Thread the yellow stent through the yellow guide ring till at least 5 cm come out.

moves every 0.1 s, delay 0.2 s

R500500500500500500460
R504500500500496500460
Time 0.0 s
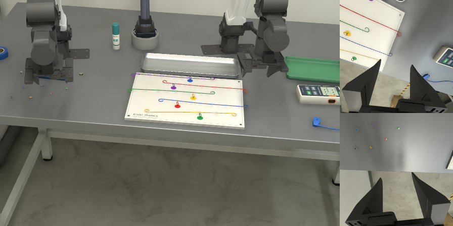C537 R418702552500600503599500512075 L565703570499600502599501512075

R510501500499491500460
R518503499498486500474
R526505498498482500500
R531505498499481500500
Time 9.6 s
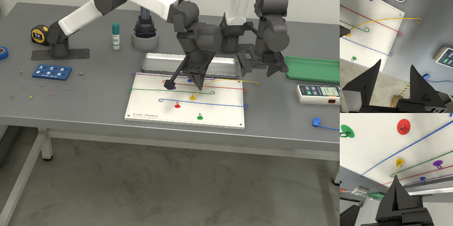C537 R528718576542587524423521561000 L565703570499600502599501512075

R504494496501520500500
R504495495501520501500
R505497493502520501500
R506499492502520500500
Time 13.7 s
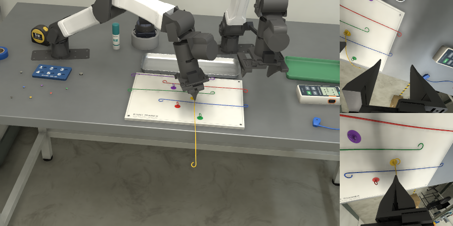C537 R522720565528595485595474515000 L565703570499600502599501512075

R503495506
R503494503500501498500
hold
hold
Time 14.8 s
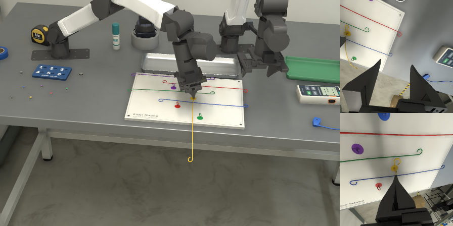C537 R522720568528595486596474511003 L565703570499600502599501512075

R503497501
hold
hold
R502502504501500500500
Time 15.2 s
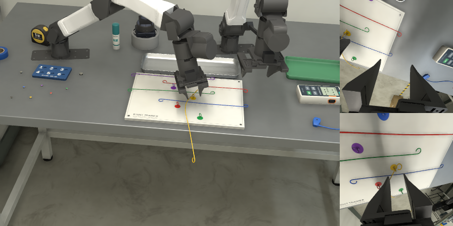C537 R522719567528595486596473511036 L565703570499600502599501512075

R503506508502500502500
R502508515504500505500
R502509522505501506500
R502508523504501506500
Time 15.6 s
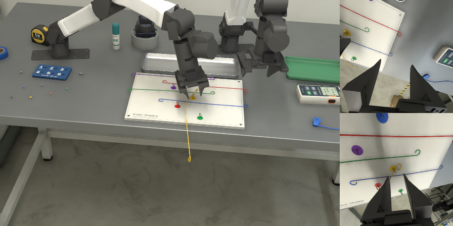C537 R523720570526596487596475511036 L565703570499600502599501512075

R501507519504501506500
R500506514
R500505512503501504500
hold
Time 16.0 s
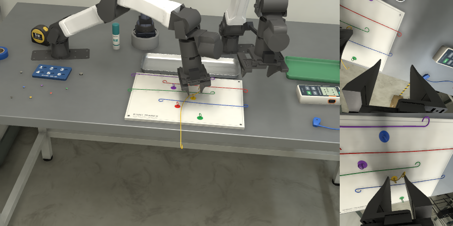C537 R523722575520597490598480508036 L565703570499600502599501512075

R499505511503499503500
R499504510
hold
hold
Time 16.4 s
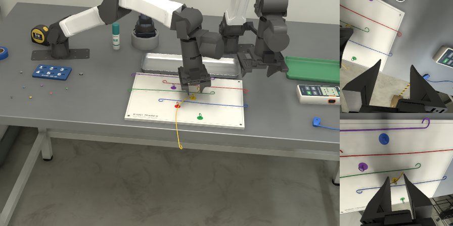C537 R523723577517598491598483508036 L565703570499600502599501512075

hold
hold
hold
hold
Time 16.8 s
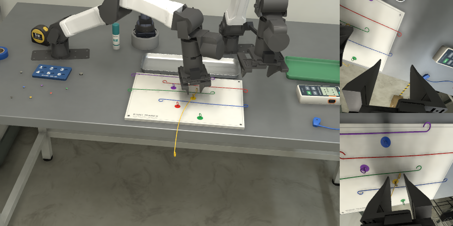C537 R523722577517598491598483508036 L565703570499600502599501512075

hold
hold
hold
hold
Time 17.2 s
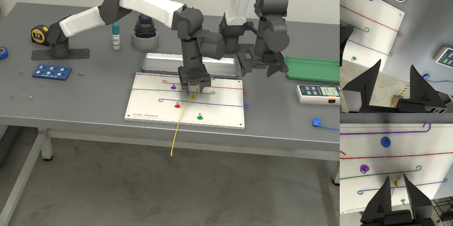C537 R523722577517598491598483508036 L565703570499600502599501512075

hold
hold
hold
hold
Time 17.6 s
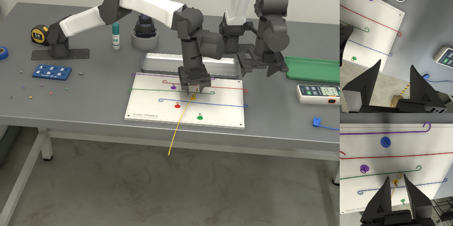C537 R523722577517598491598483508036 L565703570499600502599501512075

hold
hold
hold
hold
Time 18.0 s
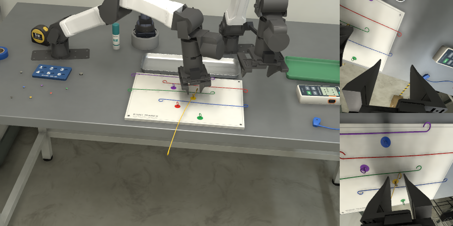C537 R523722577517598491598483508036 L565703570499600502599501512075

hold
R503503506
R505504508
R505504507502500500500
hold
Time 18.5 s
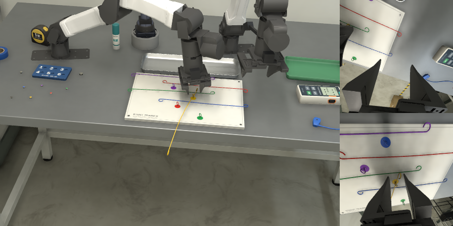C537 R523723578517598491598484508036 L565703570499600502599501512075

hold
hold
R500503503501500500464
hold
R501503503
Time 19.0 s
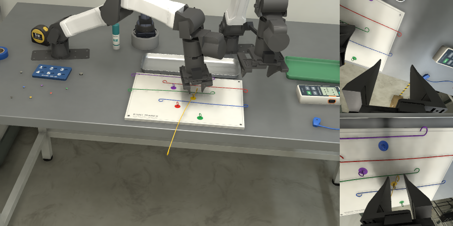C537 R524723579517598492598483508027 L565703570499600502599501512075

R504502502
R504499504
R505494508
R508493515
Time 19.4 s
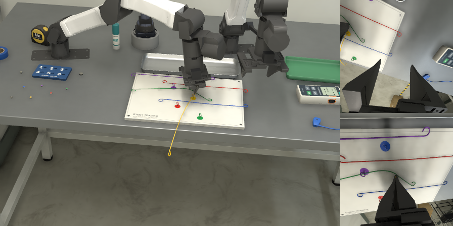C537 R523723579517598492598484508000 L565703570499600502599501512075

R511493522501500498500
R513494527
R513495530
R513495529
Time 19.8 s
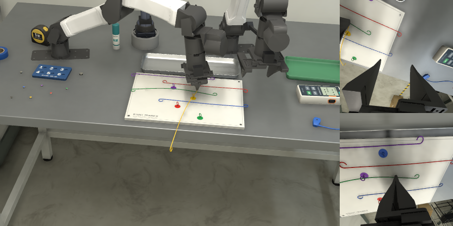C537 R526722585518598493598483507000 L565703570499600502599501512075

R512497527
R511498522
R509499517
R506498511
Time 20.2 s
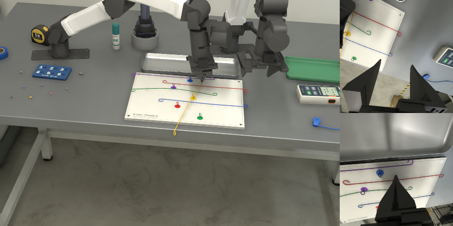C537 R531722596518598493598483507000 L565703570499600502599501512075

R503498506
hold
R501498500
hold
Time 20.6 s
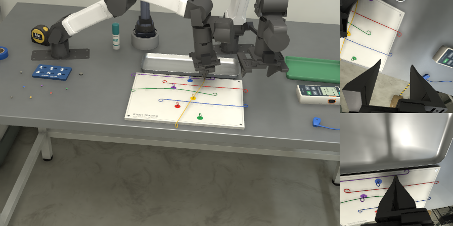C537 R532722600518598493598483507000 L565703570499600502599501512075

R502496500499500499540
hold
hold
hold
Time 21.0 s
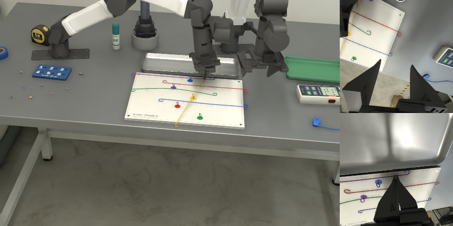C537 R532722600518598494598483507024 L565703570499600502599501512075

hold
hold
R501493499
R500486498499500499500
R499477498499499498500
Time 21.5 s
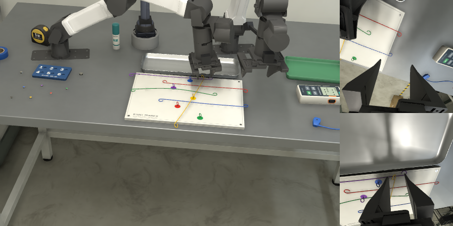C537 R532722599518598494598482507040 L565703570499600502599501512075

R496470495
R490465492499499498500
R484461488498500498500
R480466487
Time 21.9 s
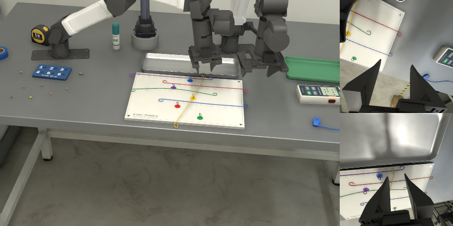C537 R530712598520598493598481508040 L565703570499600502599501512075

R481475487
R485484491
hold
R496495499
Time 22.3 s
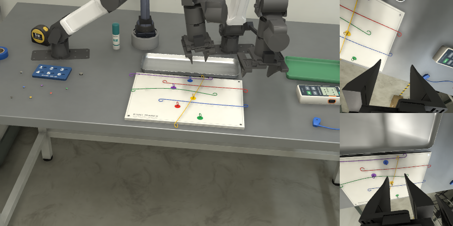C537 R524704593521597491598480508040 L565703570499600502599501512075

hold
hold
hold
hold
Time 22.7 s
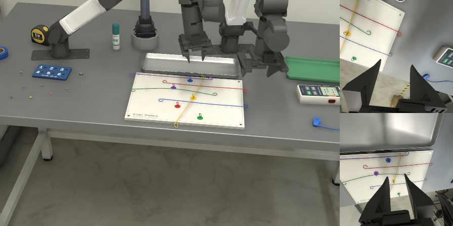C537 R523703593520598492598481508040 L565703570499600502599501512075

hold
hold
hold
hold
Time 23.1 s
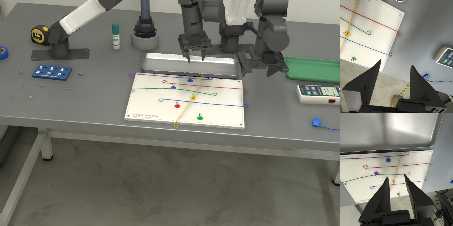C537 R523703593520598492598481508040 L565703570499600502599501512075

hold
hold
hold
hold
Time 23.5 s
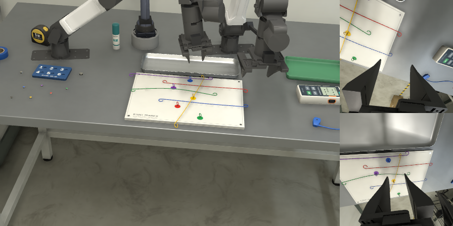C537 R523703593520598492598481508040 L565703570499600502599501512075

done
